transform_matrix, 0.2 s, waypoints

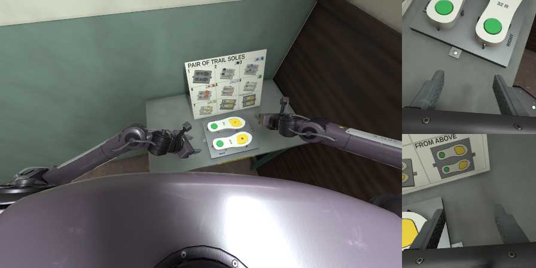R 528 -303 959, 72 5 -70, 7 -100 0, 64. L 353 41 961, 33 -49 -81, -83 -56 0, 64. Base. Camera 118 1 1533, 45 2 -89, 4 -100 0
right matrix: 0.695 0.070 0.715 0.528 0.047 -0.998 0.053 -0.303 0.717 -0.003 -0.697 0.959; gripper: 0.064
left matrix: 0.448 -0.831 0.330 0.353 -0.669 -0.556 -0.493 0.041 0.593 0.000 -0.805 0.961; gripper: 0.064
base: 0.000 0.000 0.000

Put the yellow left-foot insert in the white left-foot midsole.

right matrix: 0.697 0.048 0.716 0.528 0.032 -0.999 0.036 -0.308 0.717 -0.003 -0.697 0.960
